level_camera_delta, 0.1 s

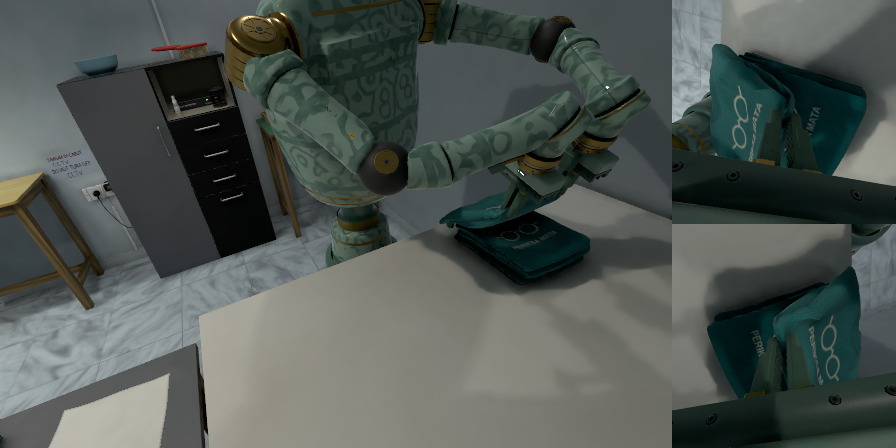R 308 405 631, -13 95 30, -37 -33 87, 8. L 434 405 688, -13 94 32, 36 34 -87, 8. Base. Camera 1311, -8 53 85, 99 14 0

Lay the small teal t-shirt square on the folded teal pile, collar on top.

R504512490501500501499 L505513489500500500497 B500500500
